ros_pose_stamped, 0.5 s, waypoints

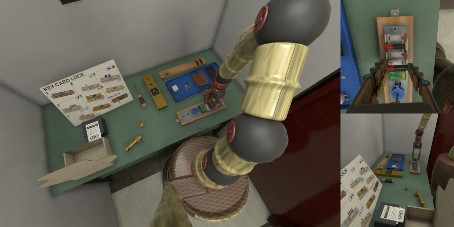R 412 -150 91, 0 0 -100, -97 -24 0, 49. Base. Camera 28 170 938, 38 -6 -92, -17 -99 -1
pose: {position: {x: 0.4118, y: -0.1501, z: 0.0912}, orientation: {x: -0.787, y: 0.617, z: 0.001, w: 0.001}}
gripper: {position: 0.0489}
base: {forward: 0.0000, left: 0.0000, turn_left: 0.000}

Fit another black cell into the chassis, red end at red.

pose: {position: {x: 0.4142, y: -0.1495, z: 0.0912}, orientation: {x: -0.787, y: 0.617, z: 0.001, w: 0.001}}
gripper: {position: 0.0446}
